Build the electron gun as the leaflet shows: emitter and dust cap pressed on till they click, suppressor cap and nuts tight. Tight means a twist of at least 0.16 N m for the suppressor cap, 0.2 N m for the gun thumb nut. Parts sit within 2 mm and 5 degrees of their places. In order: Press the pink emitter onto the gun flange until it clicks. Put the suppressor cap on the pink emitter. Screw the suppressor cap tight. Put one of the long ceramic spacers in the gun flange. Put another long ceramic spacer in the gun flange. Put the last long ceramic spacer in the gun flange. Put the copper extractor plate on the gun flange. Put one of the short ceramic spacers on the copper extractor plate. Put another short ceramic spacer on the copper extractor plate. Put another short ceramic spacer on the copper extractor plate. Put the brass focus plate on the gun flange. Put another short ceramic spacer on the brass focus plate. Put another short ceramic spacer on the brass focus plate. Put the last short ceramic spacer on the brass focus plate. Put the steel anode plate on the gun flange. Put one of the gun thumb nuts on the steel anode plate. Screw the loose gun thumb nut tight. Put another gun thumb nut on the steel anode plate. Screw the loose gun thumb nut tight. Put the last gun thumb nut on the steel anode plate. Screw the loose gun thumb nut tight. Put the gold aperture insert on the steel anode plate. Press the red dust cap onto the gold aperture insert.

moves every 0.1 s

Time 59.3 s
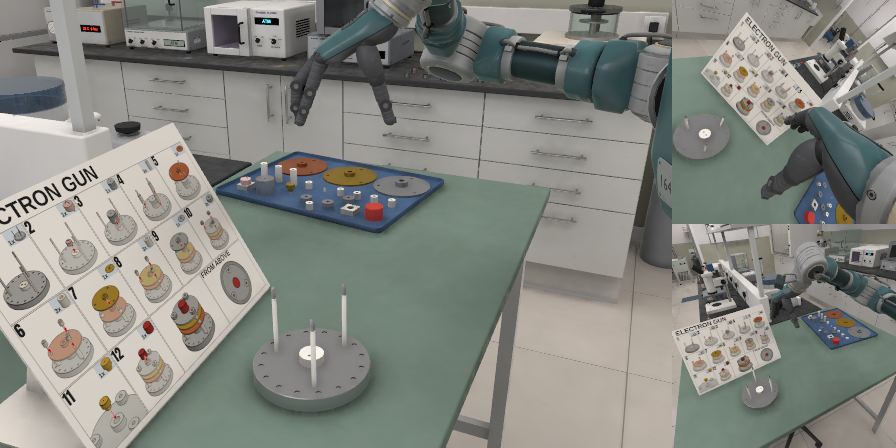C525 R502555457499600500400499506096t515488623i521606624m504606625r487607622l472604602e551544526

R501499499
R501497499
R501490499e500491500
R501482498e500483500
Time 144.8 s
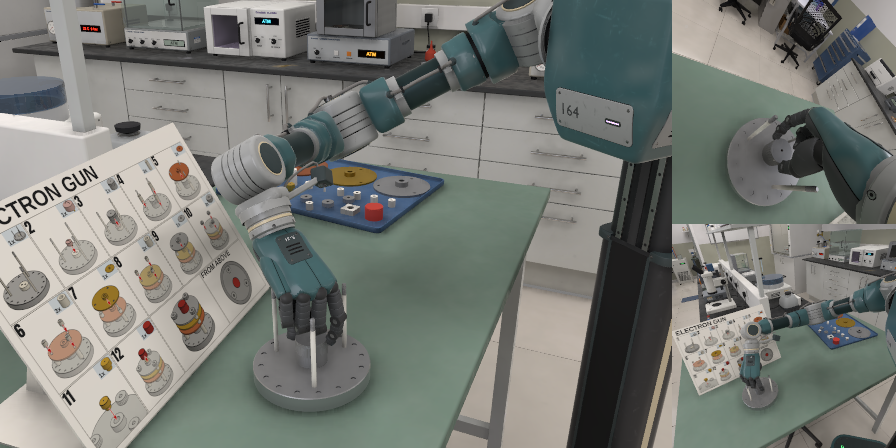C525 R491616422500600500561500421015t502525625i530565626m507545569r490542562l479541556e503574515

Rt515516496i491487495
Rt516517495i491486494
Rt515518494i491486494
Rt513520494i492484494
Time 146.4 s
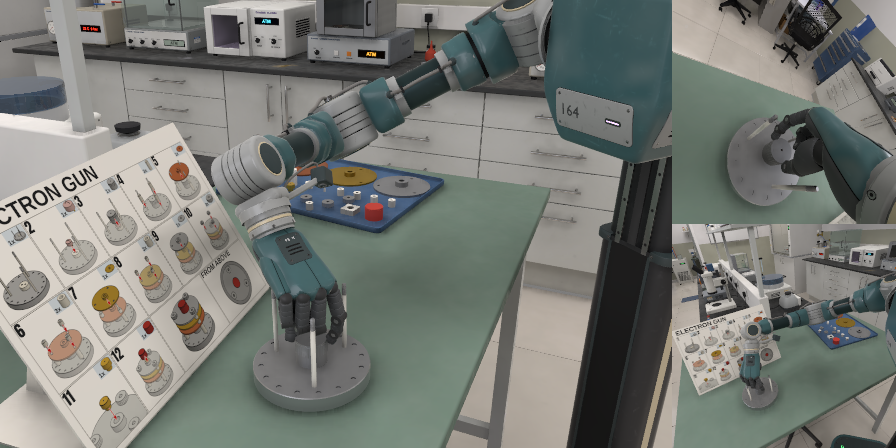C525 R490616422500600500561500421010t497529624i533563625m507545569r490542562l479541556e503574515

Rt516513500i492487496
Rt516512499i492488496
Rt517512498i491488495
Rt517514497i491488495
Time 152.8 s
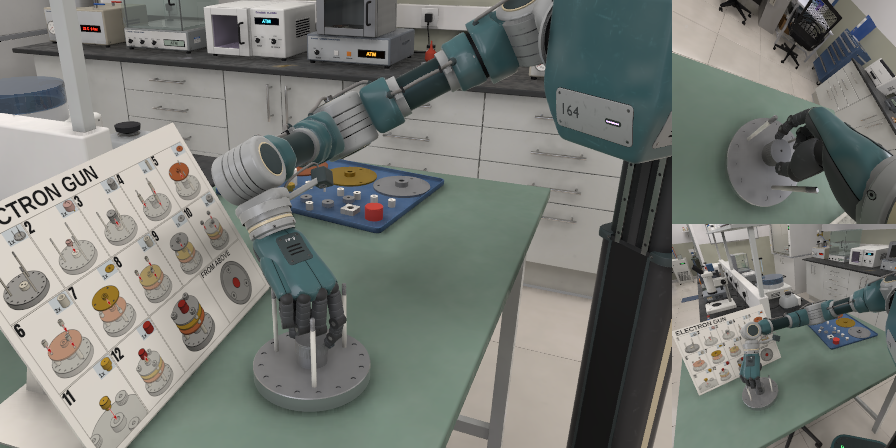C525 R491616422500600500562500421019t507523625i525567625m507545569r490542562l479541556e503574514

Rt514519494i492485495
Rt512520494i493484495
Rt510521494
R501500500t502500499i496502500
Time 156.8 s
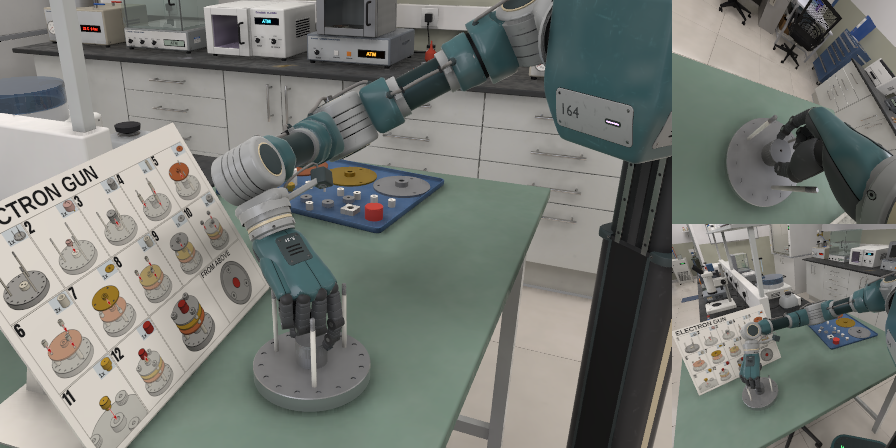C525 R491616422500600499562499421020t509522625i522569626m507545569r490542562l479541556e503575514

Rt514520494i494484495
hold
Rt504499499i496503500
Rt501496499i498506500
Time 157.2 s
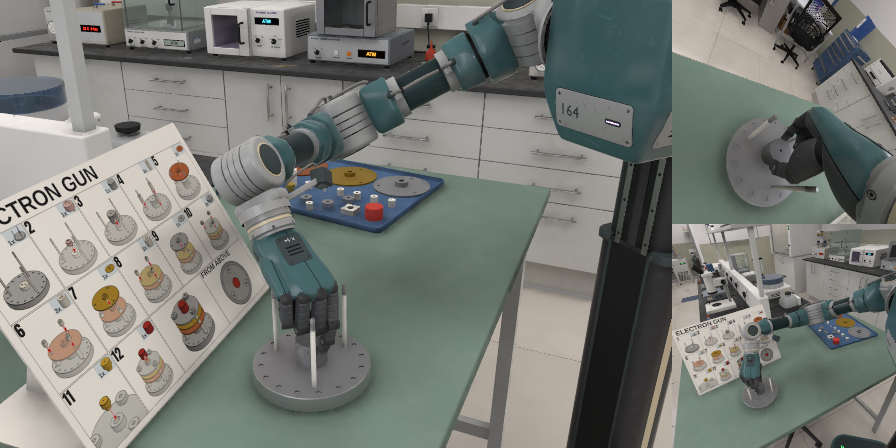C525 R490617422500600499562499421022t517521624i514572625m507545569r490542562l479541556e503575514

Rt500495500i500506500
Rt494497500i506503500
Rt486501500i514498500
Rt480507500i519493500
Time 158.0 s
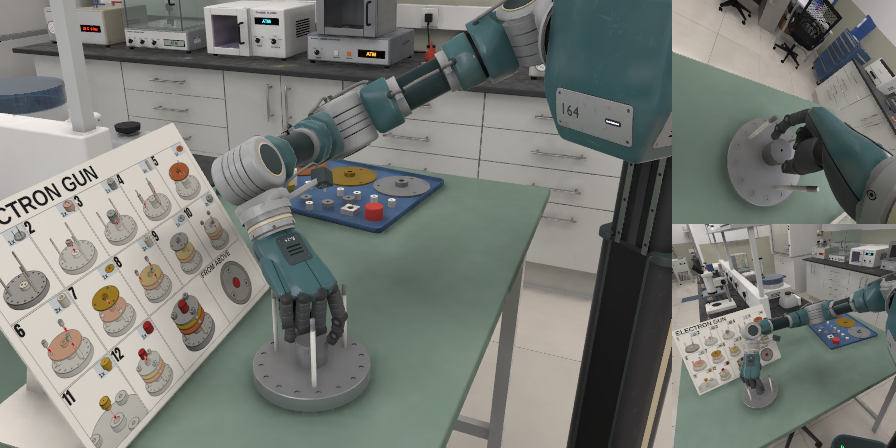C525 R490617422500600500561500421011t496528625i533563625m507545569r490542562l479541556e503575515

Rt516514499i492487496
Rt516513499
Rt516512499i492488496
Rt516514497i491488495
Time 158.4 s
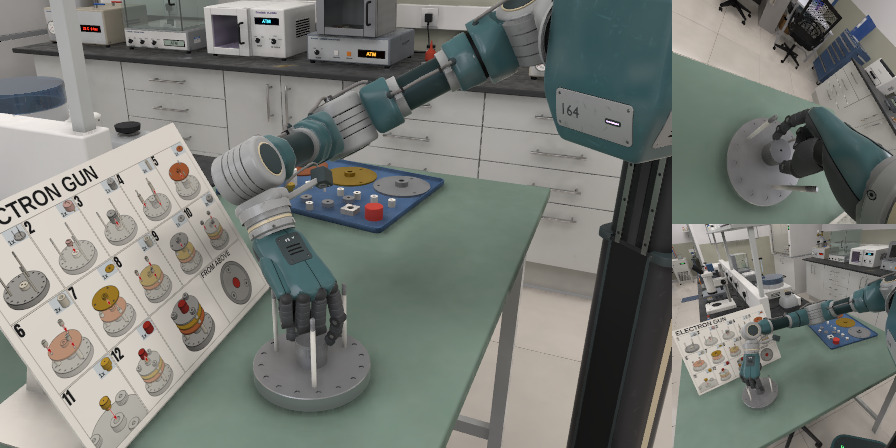C525 R490616422500600500561500421014t500526625i530564625m507545569r490542562l479541556e503574514

Rt517515496i491488495
Rt517516495i492487494
Rt516518495i493486495
Rt514519495i493484495
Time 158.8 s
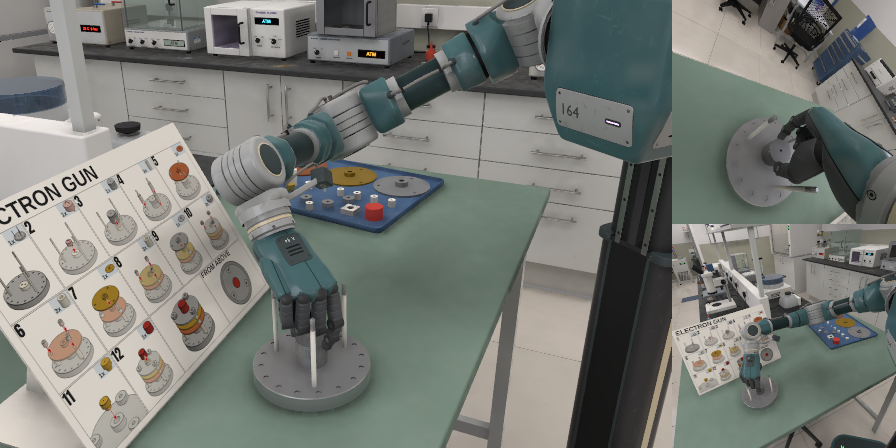C525 R490617422500600500562500421020t511522625i521569625m507545569r490542562l479541556e503574514

Rt512520495
Rt505500499i495502500
Rt502497499i498505500
Rt501495499i499506500
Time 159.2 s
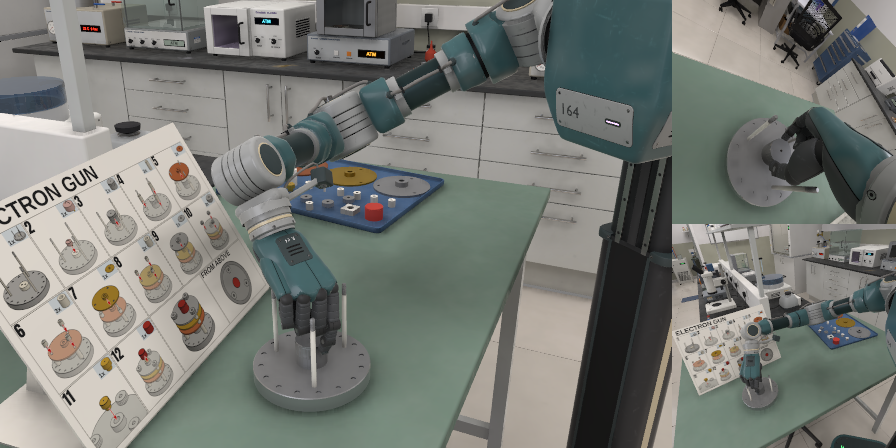C525 R491617422500600500562500421024t516520624i514573625m507545569r490542562l479541556e503575514

Rt497497500i503504500
Rt489499500i511501500
Rt482505500i518495500
Rt481509500i519492500
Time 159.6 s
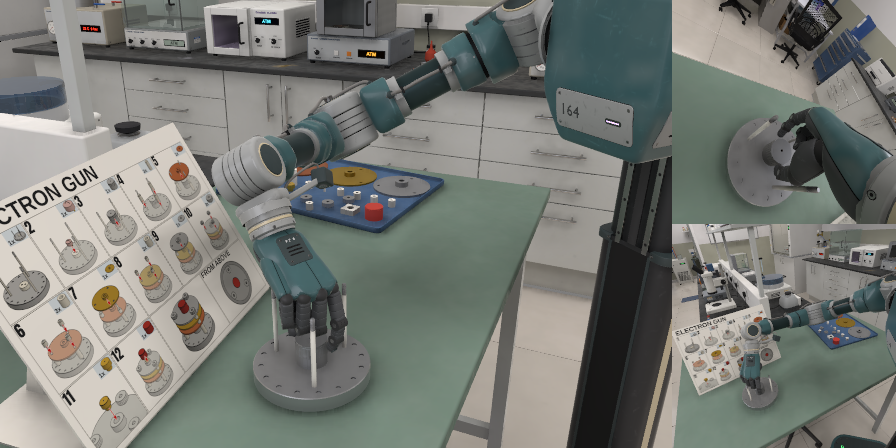C525 R491617422500600500561500421025t503520624i528574625m507545569r490542562l479541556e503575515

Rt489510500i511490500
Rt501513500i500487498
Rt510517499i491483496
Rt513519498i490483495
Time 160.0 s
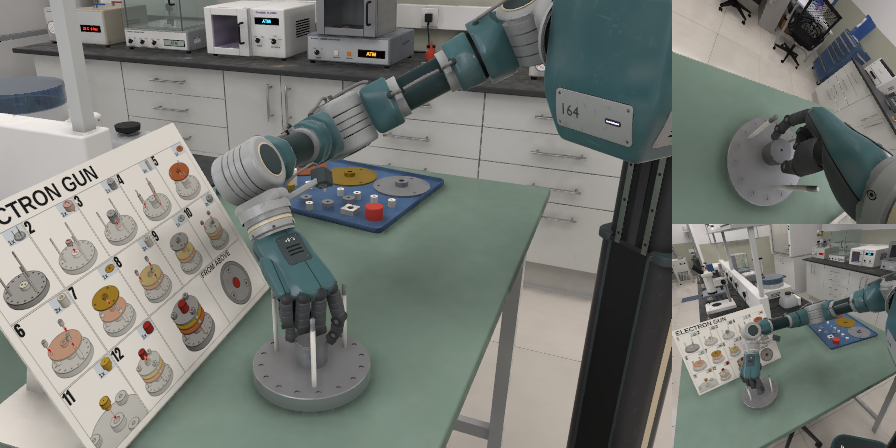C525 R490617422500600500561500421011t497528624i532563625m507545569r490542562l479541556e503575515

Rt515513499i492488496
Rt515512499i492488496
Rt516512498i491488495
Rt517514497i491488495
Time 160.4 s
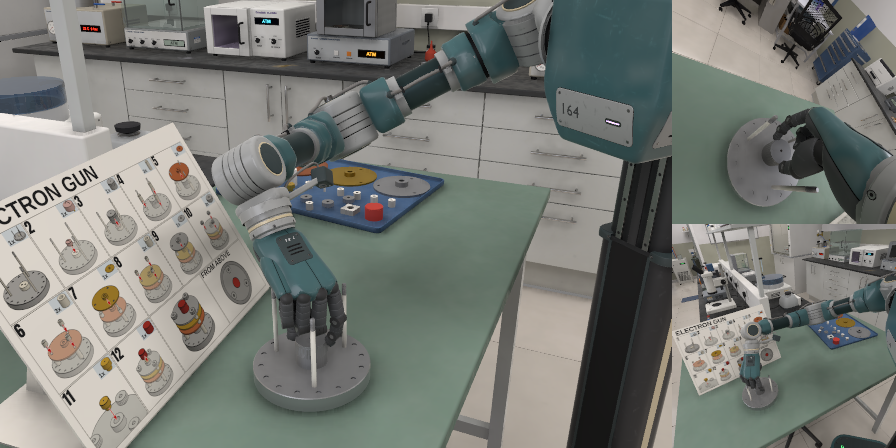C525 R491616422500600500561500421015t502525625i529565625m507545569r490542562l479541556e503574514

Rt517516496i491487495
Rt516517495i491486495
Rt515518495i492485495
R501501500t514519494i494484495
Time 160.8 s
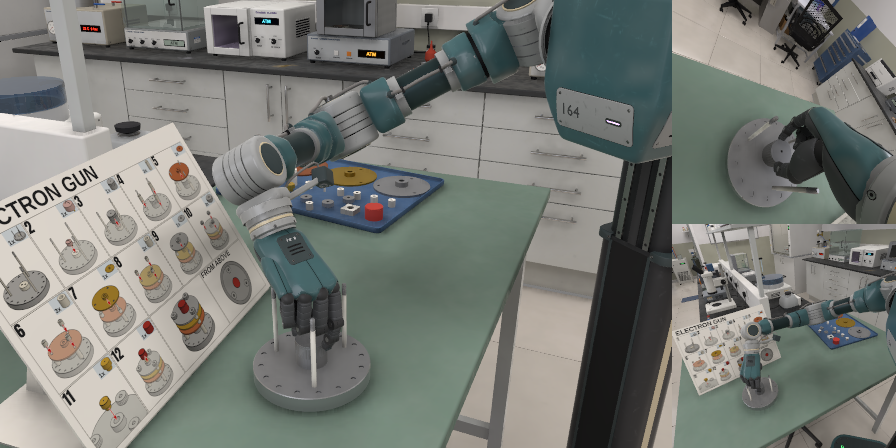C525 R491616422500600500562500421020t510522625i518569625m507545569r490542562l479541556e503574514

hold
Rt507498500i497504500
Rt505495500i498507500
Rt502495500i499507500
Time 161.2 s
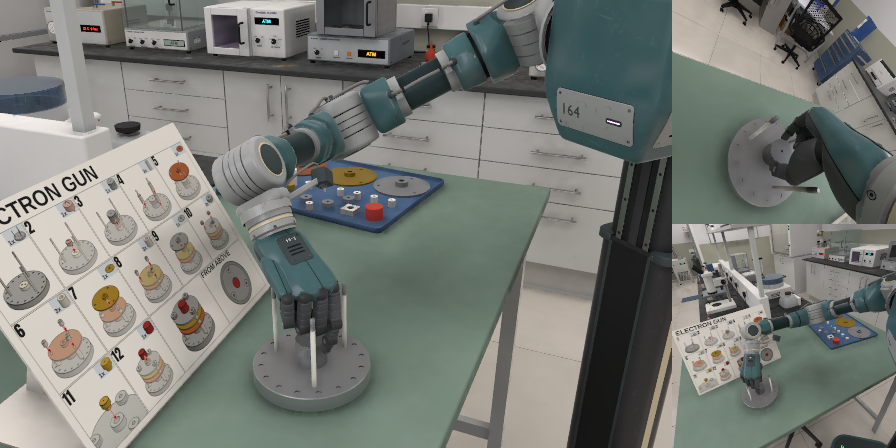C525 R491617422500600500562500421025t517519624i515574625m507545569r490542562l479541556e503575514

Rt493497500i507503500
Rt484502500i515498500
Rt480507500i519493500
Rt485510500i514491500
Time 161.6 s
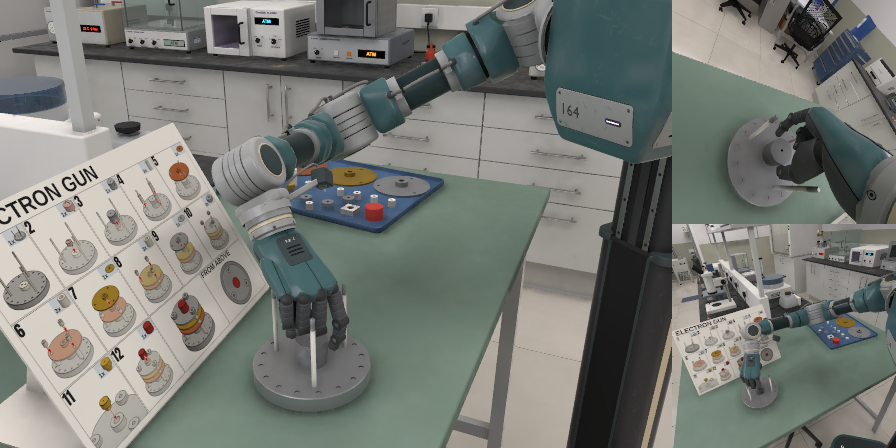C525 R491617422500600500561500421023t499521624i531572625m507545569r490542562l479541556e503575515

Rt496512500i505489499
Rt507516499i495484497
Rt513519498i490482495
Rt516513499i492487496
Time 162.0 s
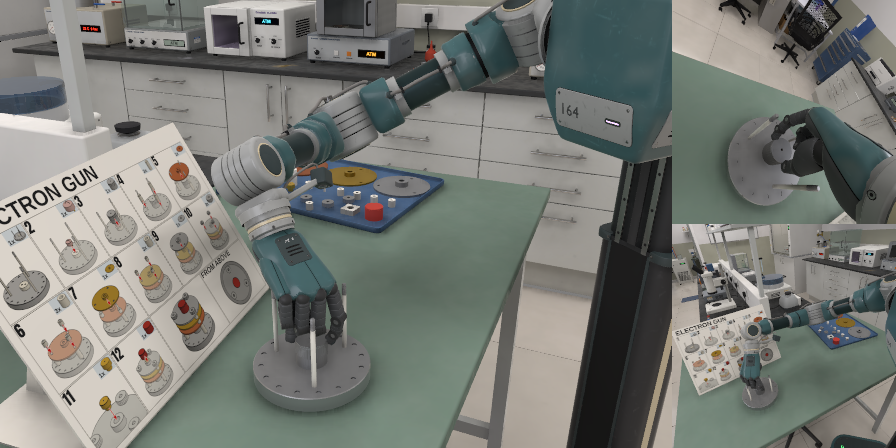C525 R490617422500600500561500421010t497528624i532562625m507545569r490542562l479541556e503575515

Ri492488496
Rt516513499i492488496
Rt516513497i490488495
Rt518514496i490488495
Rt519515496i490488495
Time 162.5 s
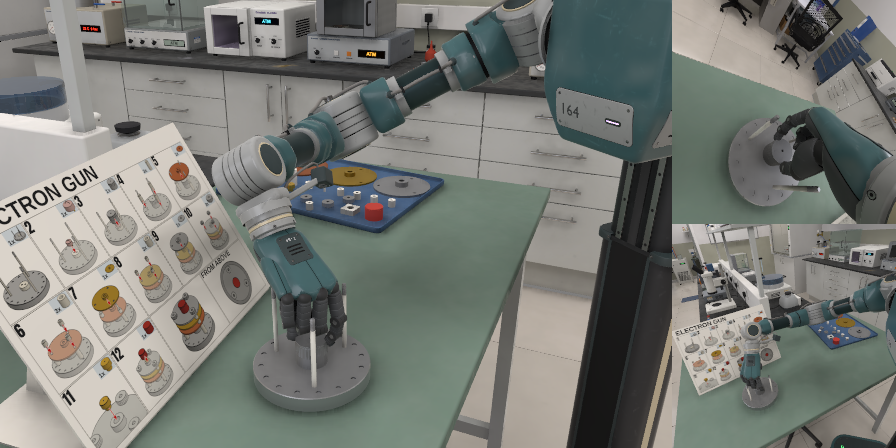C525 R491617422500600500562500422014t500526624i527565625m507545569r490542562l479541556e503575515

Rt520516496i492487496
Rt519518496i493486496
Rt519519496i494486496
Rt513517496i495488496
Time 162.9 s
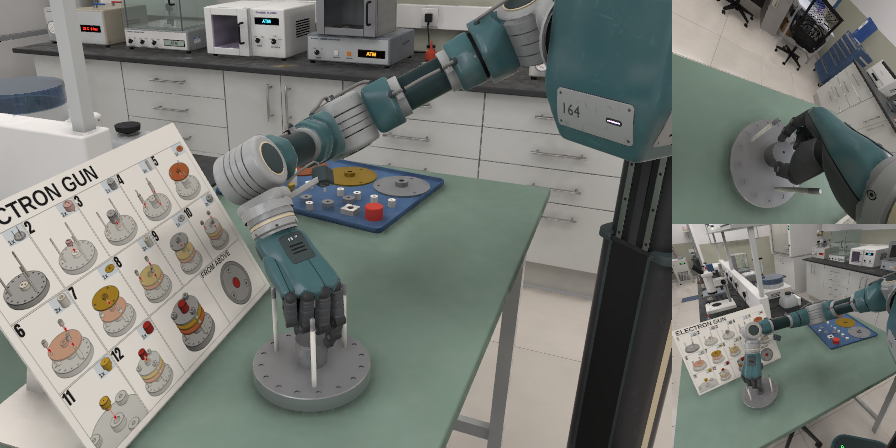C525 R492616423501600500563499422017t513523624i519566625m507545569r490542562l479541556e503575514

Rt504506499i496497499
Rt501495500i497508500
Rt501494500i497509500
hold
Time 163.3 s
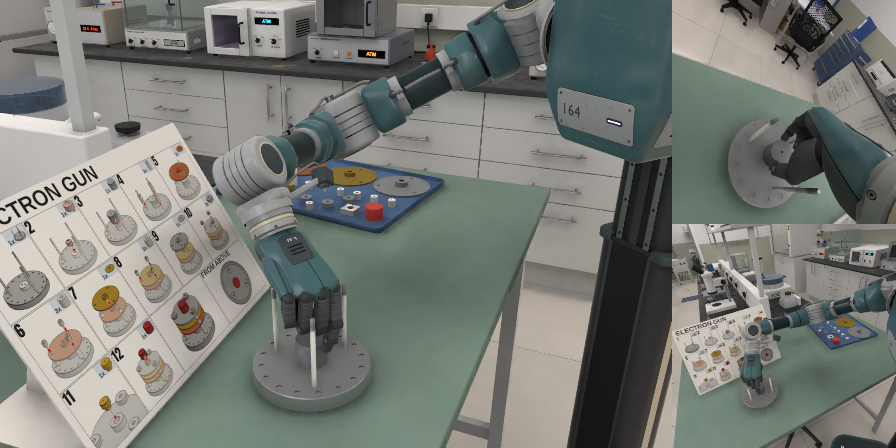C525 R491617422500600500562500421024t517520624i514573625m507545569r490542562l479541556e503575514

Rt499497500i501503500
Rt498499500
hold
Rt500501500i499500500m500500501
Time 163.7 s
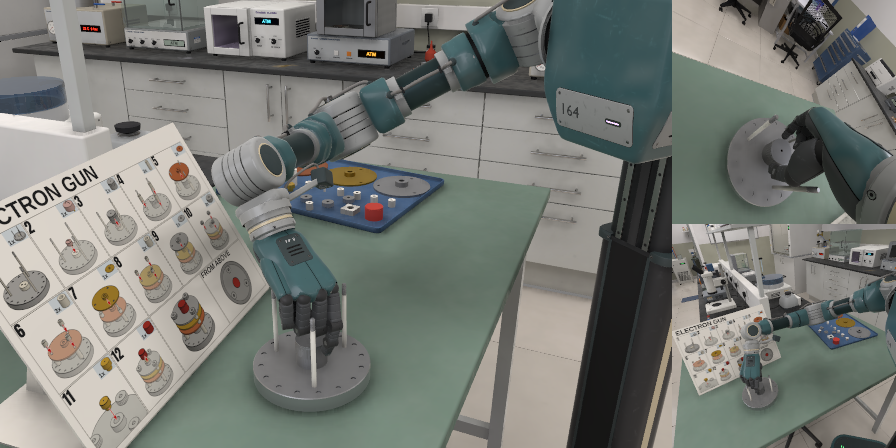C525 R491617422500600500562500421029t516517624i515576625m507545569r490542562l479541556e503575514

R501500499t499500500i499500500m500499505r500500502l500499502
Rl500498503
Rt499503500i500498500r500499504l500499503
Rt500505500i501495500
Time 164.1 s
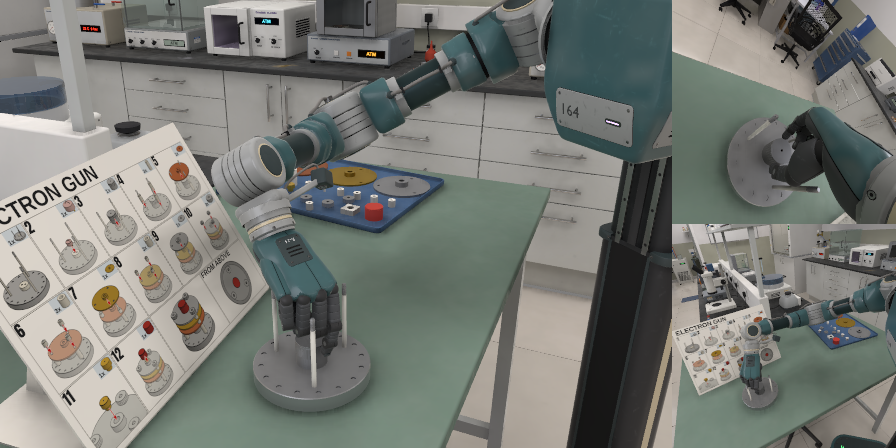C525 R491617422500600500561500421028t515518624i514576625m507544574r490541564l479539559e503575514

Rr500499502
Rt500504500i500496500
Rt500502500i500498500
Rt501508499i501493499m500500498r500500498l500500499
Rt501513497i502487497m500500497r500500497l501500497
Rt501515497i502486497m500500497
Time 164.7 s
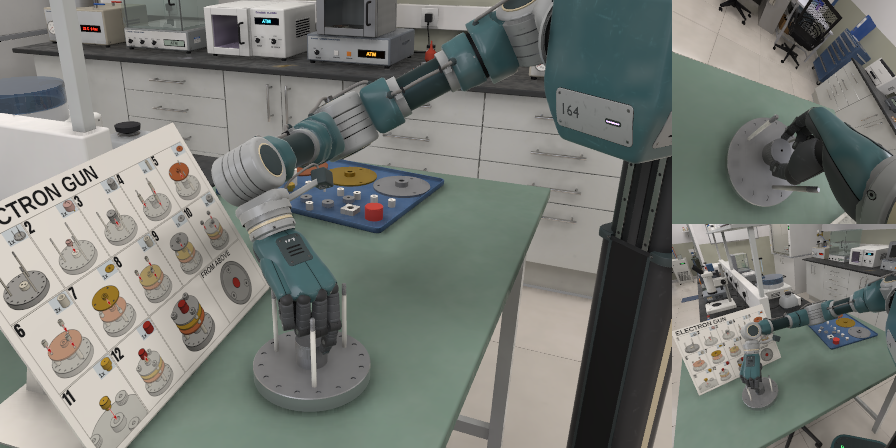C525 R491617422500600500561500421022t515521624i515572625m507544572r490540565l478539558e503575514

Rt501516497i502485497m500500497r500500497
Ri502485497m500500497r500500497l501500498
Rt501516496i502484496m500500497l501500498
Rt501517496m500500497r500500497l500500498
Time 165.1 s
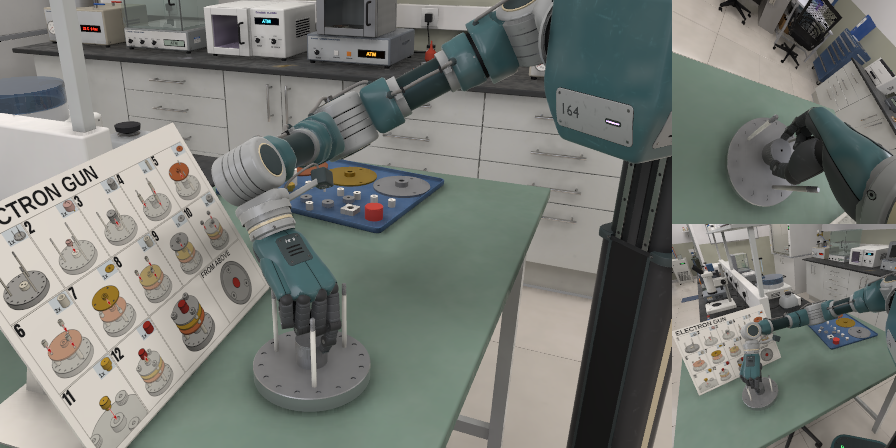C525 R491617422500600500561500421021t515522624i516571625m507544569r490540561l479539555e503575514

Rm500500497r500500497l500500498
Rm500500497l500500498
Rm500500497r500501497l500501498
hold
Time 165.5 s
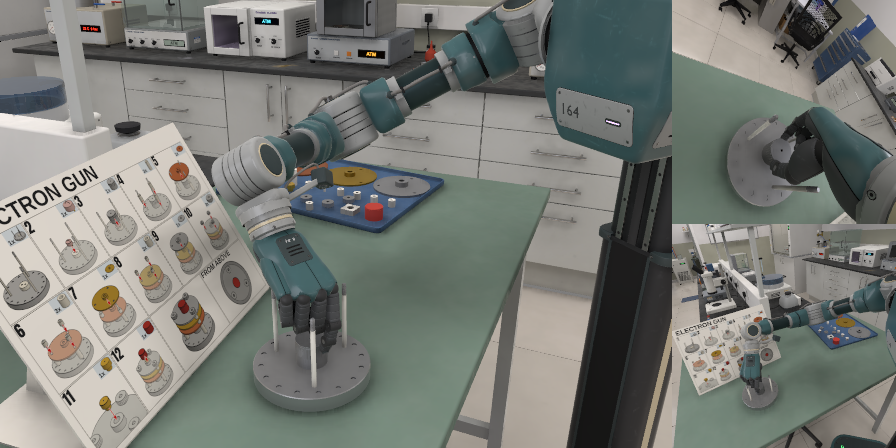C525 R491617422500600500561500421021t515522624i516571625m507544565r491541558l479540553e503575514

hold
Rm500501498r499501499l500501499
hold
hold
Rr500501499l500501499
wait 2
Rt501510498i501491498m500500501r500499501l500499501
Rt500496500i500504500m500500502r500499503l500499502
Rt498495500i502505500m500500503l501499503
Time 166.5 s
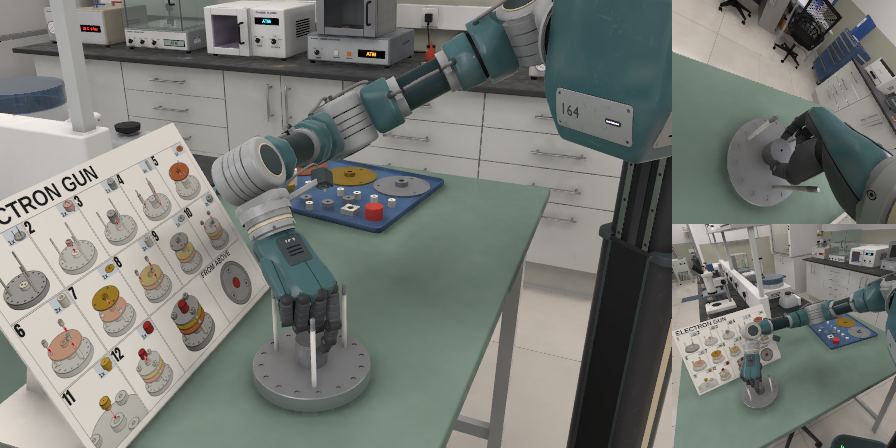C525 R491617422500600500561500421022t516521624i516572625m507545563r490541557l478541552e503575514

Rt491497500i508503500r500500503
Rt485502500i515498500m500500503l501500502
Rt482507500i517493500r500500502
Rt488509500i512491500l500500501
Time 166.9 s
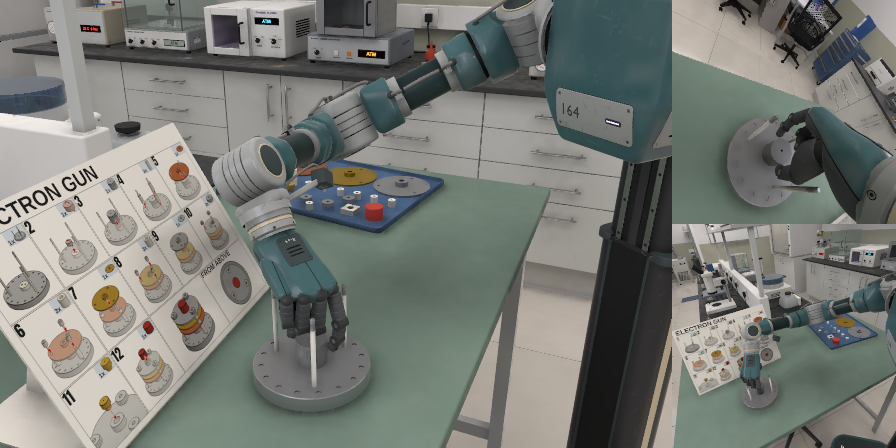C525 R491617422500600500561500421024t502520624i530573625m507545567r490541560l479541554e503575514

Rt498512500i502489499m500500501
Rt508517499i493484497r500499501l500499501
Rt513519498i490482495m500499501
Rt515513499i492487496
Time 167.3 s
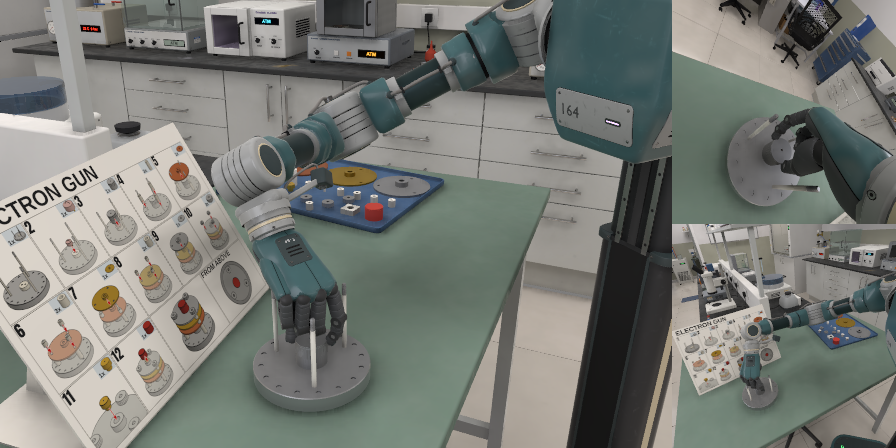C525 R490617422500600500561500421010t498528624i532563625m507544568r490540561l478540555e503575514

Rt516513499m500500501r500500501
Rt516513498i491488495
Rt517514497i491488495l500500501
Rt518514496i490488494
Rt520515496i491487495
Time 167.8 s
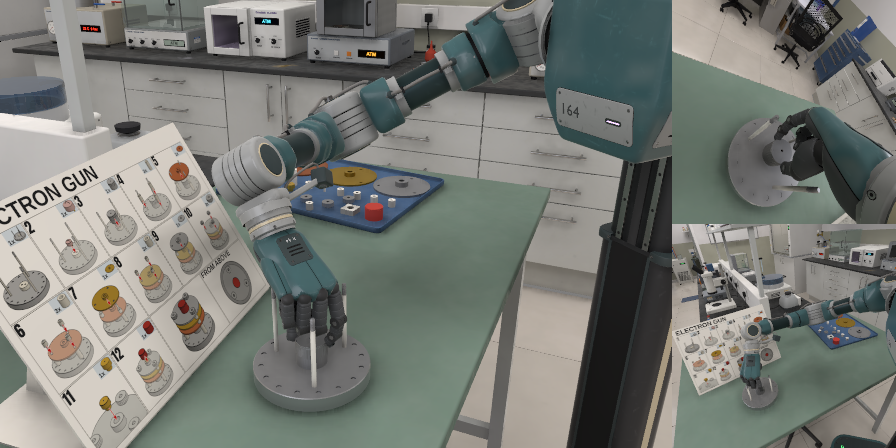C525 R491617422500600500562500422013t499527623i527565625m507544569r490541562l478540556e503575514

Rt521516496i492487495
Rt521517497i493486496
Rt517517496
R500506500501501500500t510510498i497490498m500500501
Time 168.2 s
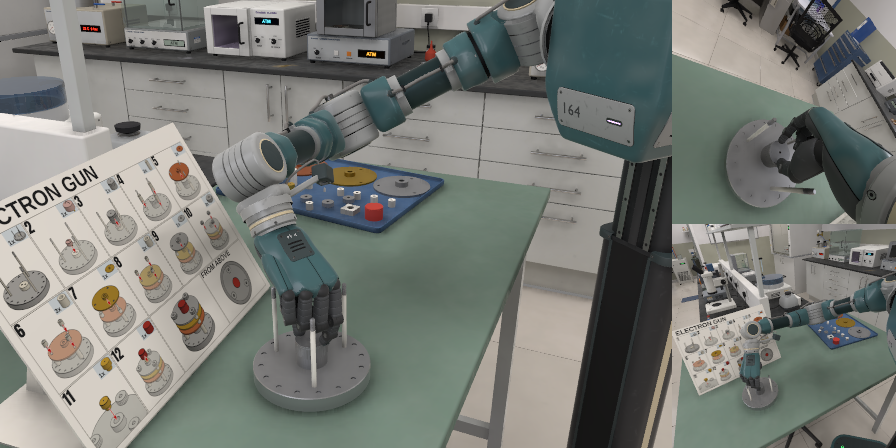C525 R491615422500600499562499422011t506529623i518564624m507544569r490541562l478540556e503574514

Rt511500500i497501500
Rt512491501i496511501
R499506501t511490501i496513501
hold
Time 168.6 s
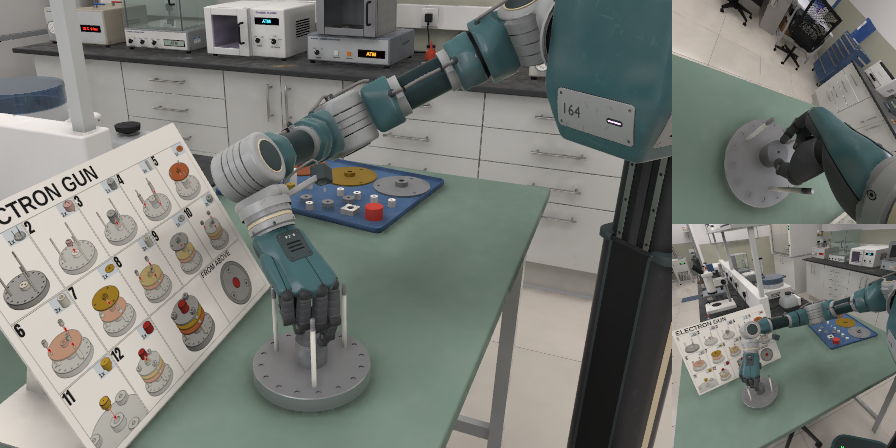C525 R490615421500600499562499422016t512526622i515571625m507544569r490541562l478540556e503574514

Rt505491502i500505500
Rt504492502i502501500
Rt500499500i501500500
Rt501497501m500500501
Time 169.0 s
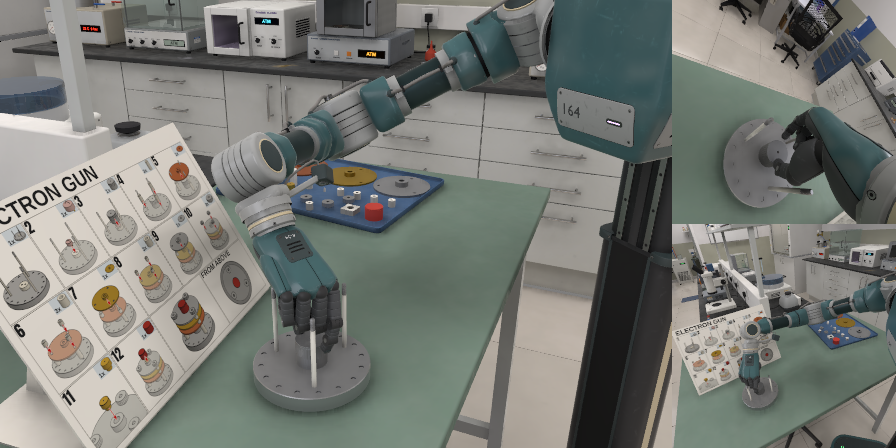C525 R491615421499600500562500421020t512526622i515576625m507544569r490541562l478540556e503574514

Rt504492502m500499505r500500502l500500502
Rr500499503l501499503
R502503501t505488503r500500502
R501496502t506487503r500500502
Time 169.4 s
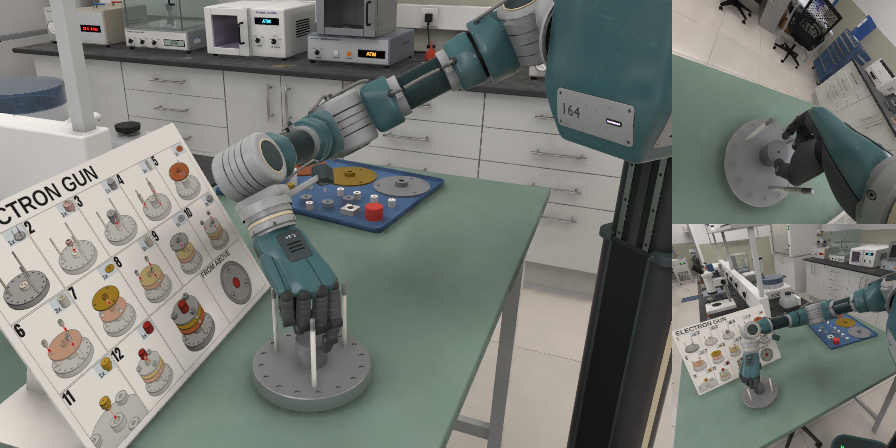C525 R491615421499600500562500421019t511525622i515576625m507543574r490540565l479539559e503574514

R501485503t507486503
R501469501t502496501
R502460499t499502500
R502461499t498504499
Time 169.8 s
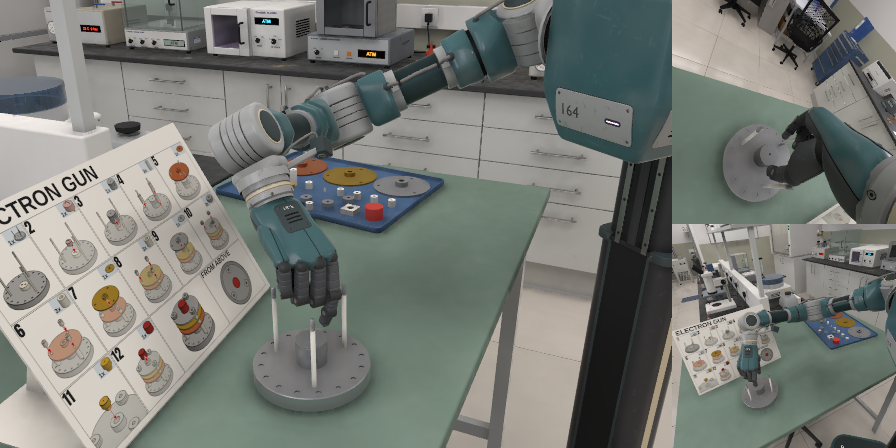C525 R491604422500600500561500421031t517514625i515576625m507543574r490540566l479539559e501570514

R501467499
R501476499
R501485500
R501493500
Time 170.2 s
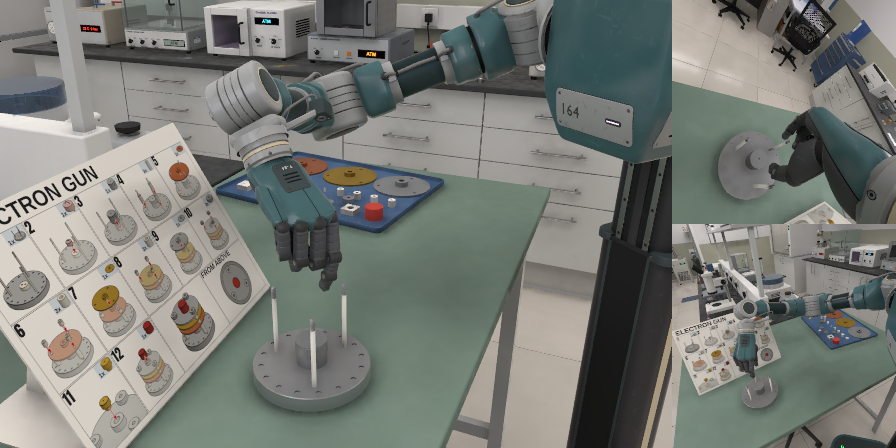C525 R490593422500600500561500421028t515517624i515576625m507543574r490540566l479539559e499565513

hold
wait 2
Rt499499500i500502501m500500501
Rt499493501i502508502m499501513
Rt500482501i504521501m498514535
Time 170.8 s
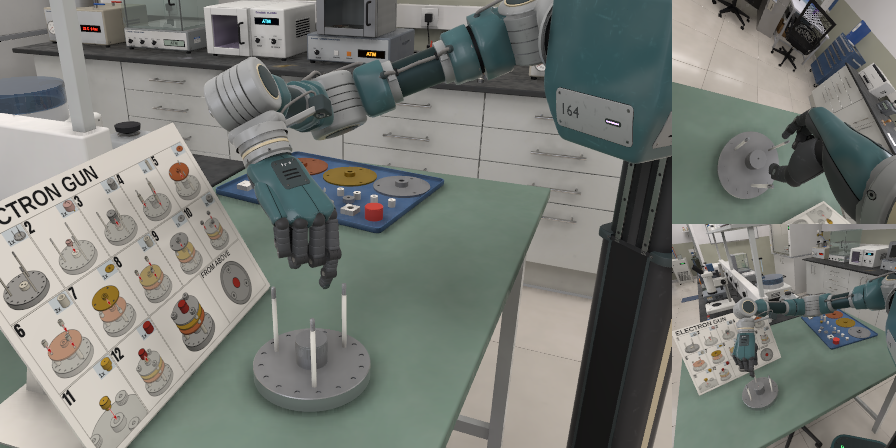C525 R490593422500600500561500421031t515515625i515579626m506543577r490540566l479539559e499565513

Rt501479500i505522499m499545547
Rt501479498i506520497m500554536
Rt500486497i505511498m502545516
Rm501526502
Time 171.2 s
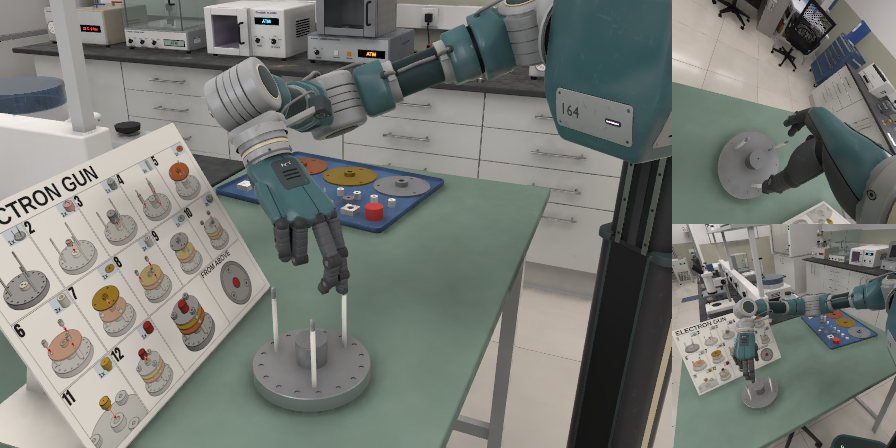C525 R490593422500600500561500421093t515491624i522604624m506594625r490540566l479539559e499565513

Ri502502500m501513500
hold
Rt500503501i501499500m500498500
R501499502500502500500t500513502i500494501m500490500
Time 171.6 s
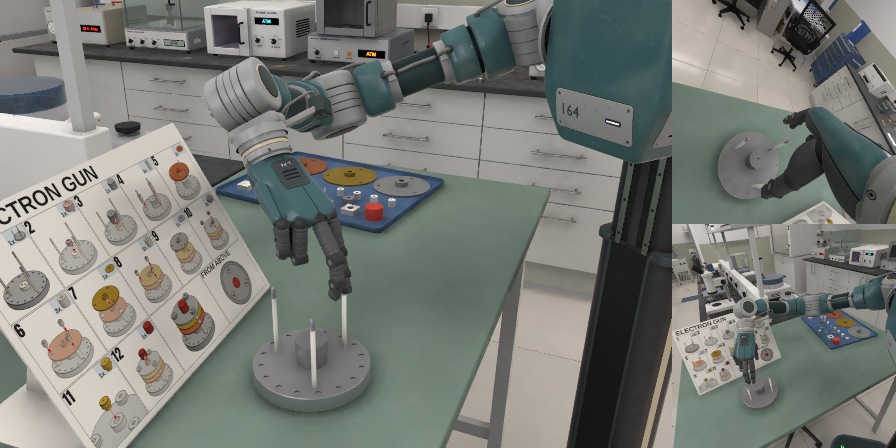C525 R490593422500600500561500421096t515488623i524605624m506606625r490540566l479539559e499565513

R501499507500504500500t500518502i500489501m500487500
R500500517500508500500t500515501i500486501m500487501
R499500527500513500500t500512500i500488500m500488500e504501536
R499499534500517500500t500512500i500489500m500488500e506499545
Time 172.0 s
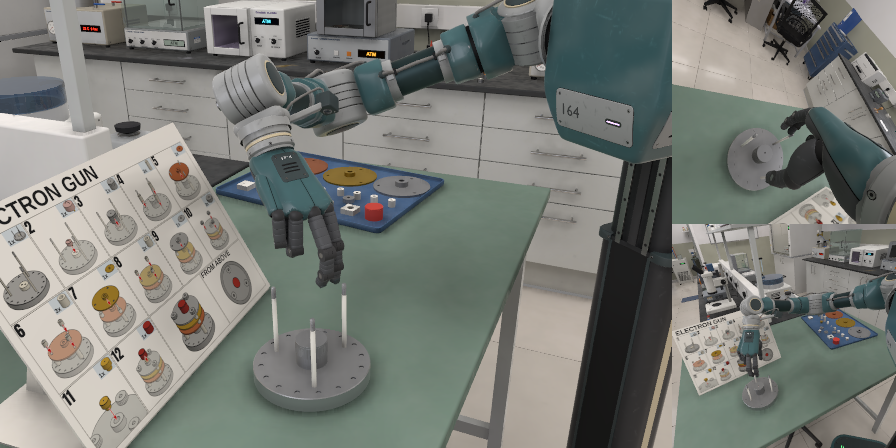C525 R490593429500600500551500414069t515506625i524590626m506590626r490540566l479539559e500566523

R499499537500518500500t500514500i500489500m500488500
R498500538500519500500t500513500i500489500m500488500
R498499537500519500500t500510500i500489500m500488500
R498499537500519500500t500508500i500488500m500488500
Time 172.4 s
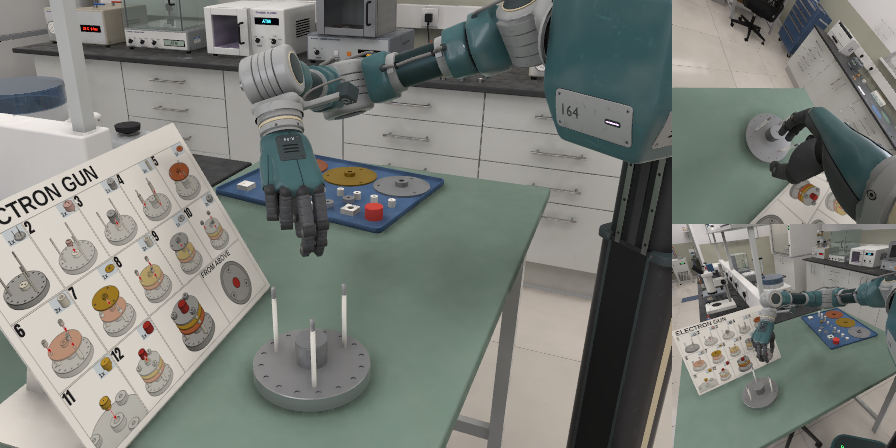C525 R488593446500600500524500403040t515521625i524577626m506575625r490540566l479539559e505565544

R498499537500519500500t500500499i500498500m500499500
R498500538501518500500t500506498i500496499m500497499r500500499l500500499
R498500538501518500500t500502500i500496500m500498500r500500501l500501500
R497499537500519500500t500503499i500496499m500496499r499500500
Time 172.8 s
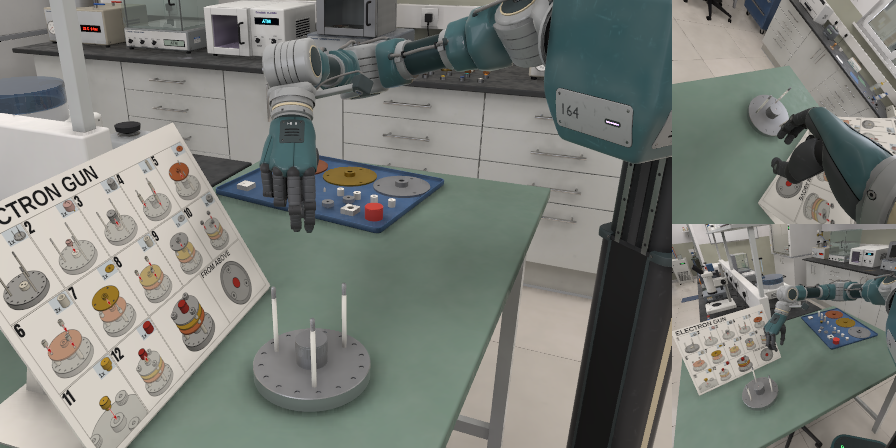C525 R487593463500600500496500400028t515527623i524570625m506569625r490540565l479539559e514559562

R498499537500519500500t501507499i499495499m500495499r500500498l500501498
R498499538500519500500t500500501i500498500m500499500r499500500l500499500
R498500538500518500500t500503500i500498500m500498500r501500500l500499500
R498499537500518500500t499496501i501502501m500501501r500500501
